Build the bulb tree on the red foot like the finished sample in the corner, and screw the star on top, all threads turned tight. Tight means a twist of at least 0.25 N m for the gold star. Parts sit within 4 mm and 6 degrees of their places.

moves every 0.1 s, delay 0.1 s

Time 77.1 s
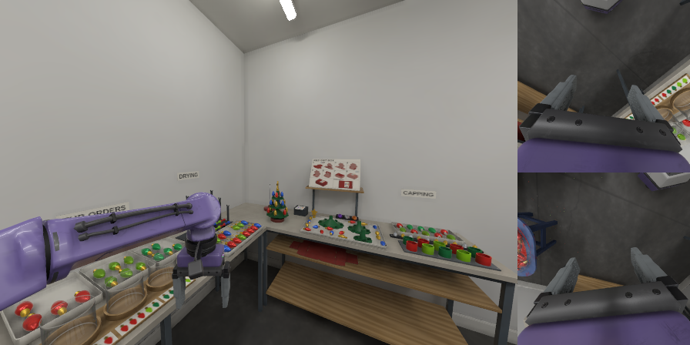C505 R648596313500600500400500498094e577529270 L468584343500600500400500498094e431528267 E499505

hold
R500498500 L500498500
R500494500e500494500 L500494500e500494500
R500487500e500488500 L500488500e500488500
R500480500e500480500 L500480500e500480500
R500473500e500475499 L500473499e500475500
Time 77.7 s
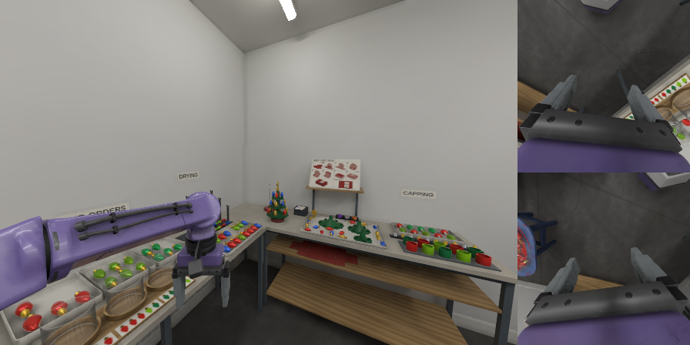C505 R648596313500600500400500498094e577528269 L468583343500600500400500498094e431527267 E499505

R500466500e500471498 L500466499e501472499
R500466500e500470499 L500466500e501471499
R500467499e500470499 L500467500e501470500
R500469499e500470500 L500469500e501470500
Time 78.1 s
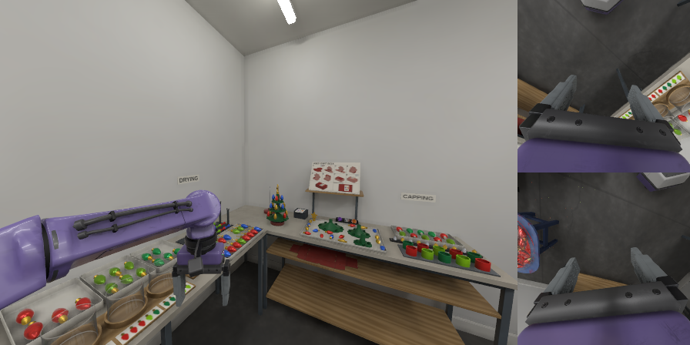C505 R648594313500600500400500498094e577528269 L468582342500600500400500498094e431527267 E499505

R500471500e500470500 L500471500e500470500
R500471500e500470500 L500471500e500470500
R499471500e500470500 L500470500e500470500
R499470500e500470500 L499470500e500470500
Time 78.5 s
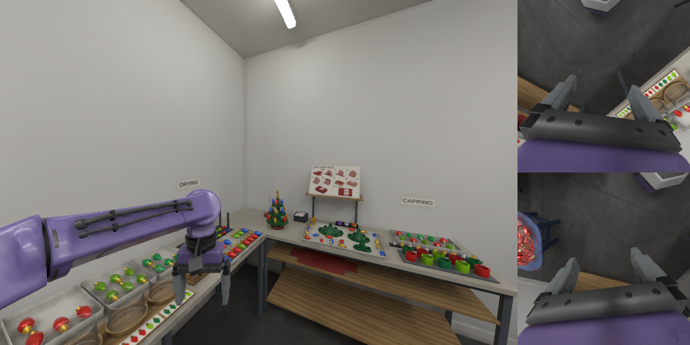C505 R648594313500600500400500498094e577528269 L468582343500600500400500498094e431527267 E499505

R500469500e500470500 L499469500e500470500
R500469500e500470500 L500470500e500470500
R500470500e500470500 L500470500e500470500
R500472500e500470500 L500471500e500470500
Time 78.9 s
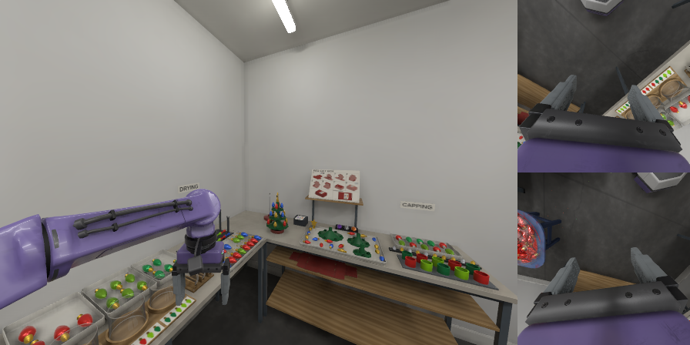C505 R648594313500600500400500498094e577528269 L468582343500600500400500498094e431527267 E499505

R500472500e500470500 L500471500e500470500
R500471500e500470500 L500471500e500470500
R500470500e500470500 L500471500e500470500
R500471500e500470501 L500471500e499470500
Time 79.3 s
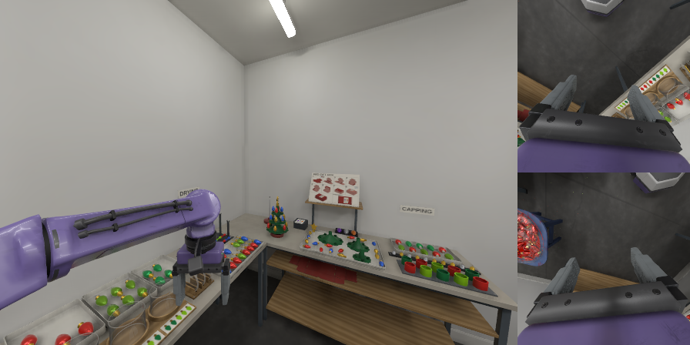C505 R648594313500600500400500498094e577528269 L468582343500600500400500498094e431527267 E499505

R500474500e499471502 L500475499e499470500
R500480500e499475502 L500480499e498475500
hold
hold
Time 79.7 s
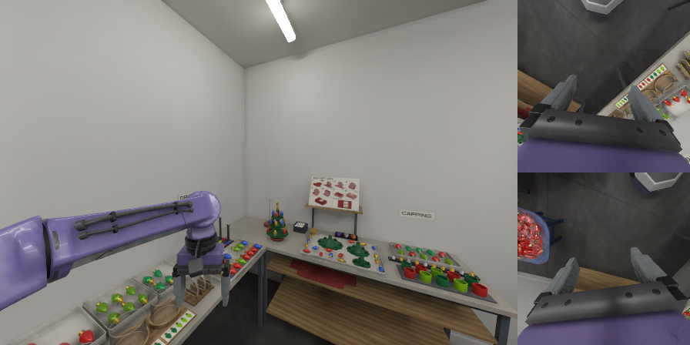C505 R648595313500600500400500498094e577529270 L468583342500600500400500498094e431528267 E499505

hold
R500498500
hold
hold
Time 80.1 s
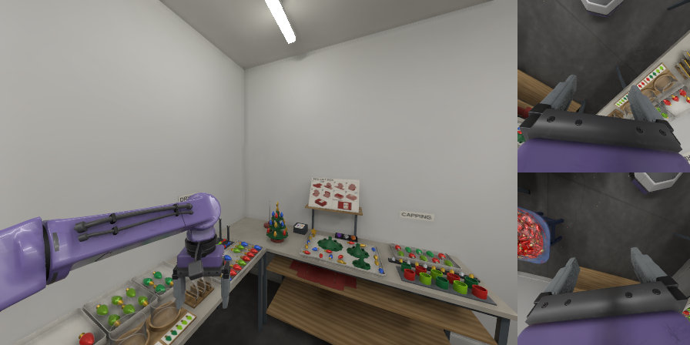C505 R648596313500600500400500498094e577529270 L468584342500600500400500498094e431528267 E499505

hold
R499498501501503500500 L492499501500501500500
R497496504502506499500 L483500501
R495492508503513499500 L466501501500503500500
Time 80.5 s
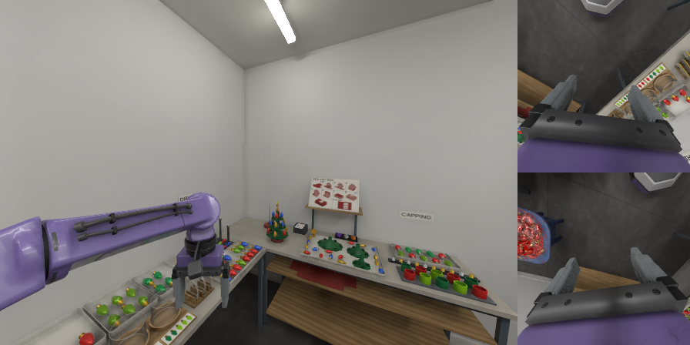C505 R648596313500600500400500499094e577529270 L467584343500600500400500499094e430528267 E499505

R492487511505519498500 L451503500500504500500
R490484514506524498500 L437504499500506500500
R489482515507527498500 L430505497500506500500
R489482516507528498500 L427504494500506500500e455507484
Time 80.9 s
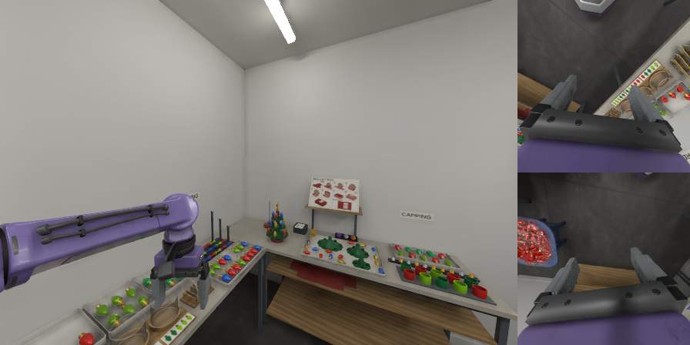C505 R646592316502600505402502518094e574529270 L453584343500600500400500503094e423528265 E499505

R490482516507528498500 L428504491500506500500e454509482
R491484515507526498500 L428504487500506500500e455511480
R491485513506524498500 L429504485500506500500e457512478
R493488510505519498500 L429505481499506501500e459513476
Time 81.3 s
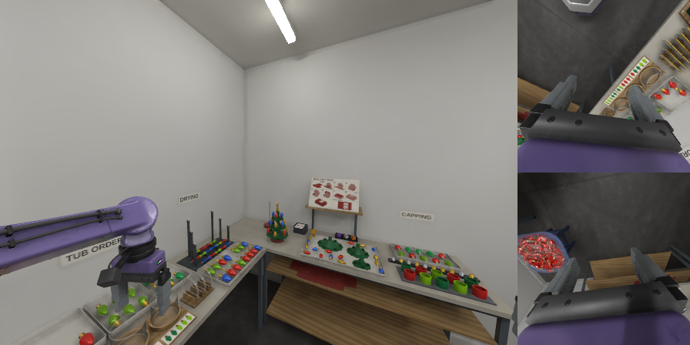C505 R643587321507599511411501546094e569528270 L431586340501600501400501509094e409531260 E499505

R495491507504514499500 L431504479499506501500e461515474
R497494504503509499500 L436504478500506501500
L443503479500505501500
L455502482500504500500
